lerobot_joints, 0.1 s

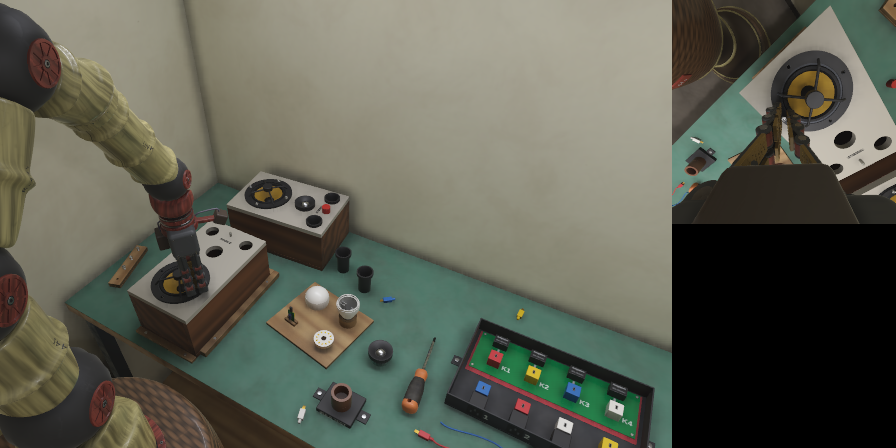R joints -30 -7 45 109 0 33 -118, 383 204 155, 0 0 -100, 52 85 0, 7. Torso joints 272. Base. Camera -30 -477 954, 61 45 -65, 59 -81 0
{"j1.pos": -30.0, "j2.pos": -7.0, "j3.pos": 44.6, "j4.pos": 109.1, "j5.pos": -0.3, "j6.pos": 33.1, "j7.pos": -118.3, "grip.pos": 6, "t1.pos": 272.0, "forward.pos": 0.0, "left.pos": 0.0, "turn_left.pos": 0.0}

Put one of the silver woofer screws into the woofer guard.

{"j1.pos": -30.0, "j2.pos": -6.4, "j3.pos": 44.4, "j4.pos": 108.6, "j5.pos": -0.3, "j6.pos": 33.2, "j7.pos": -87.9, "grip.pos": 0, "t1.pos": 272.0, "forward.pos": 0.0, "left.pos": -0.1, "turn_left.pos": 0.0}
